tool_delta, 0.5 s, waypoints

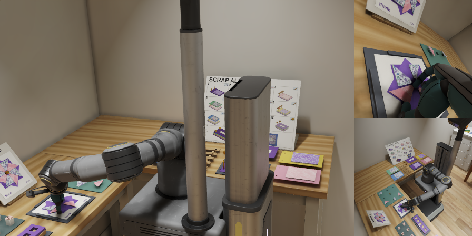R -425 734 1212, 1 100 2, -21 -2 98, 20, tips 14 16 91, 14 60 92, 5 37 55. Base. Camera 734, -2 34 94, 100 5 0

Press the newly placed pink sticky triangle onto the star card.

R500500499500500500508t498495499i499507499m500500507 B500500500
